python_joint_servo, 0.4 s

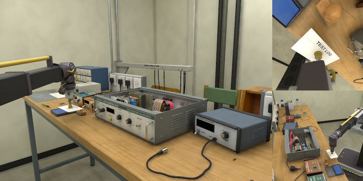R joints -86 93 139 190 0 -93 -25, 113 806 62, 0 0 -100, 94 34 0, 0. Torso joints 614. Camera 550 -144 337, -11 98 -19, 99 11 -3
arm.servo_j([-1.493, 1.621, 0.139, 0.190, -0.001, -1.621, -0.430])
arm.gripper.move(0.000)
torso.move(0.614)

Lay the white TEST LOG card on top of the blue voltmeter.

arm.servo_j([-1.466, 1.627, 0.133, 0.184, -0.001, -1.627, -0.447])
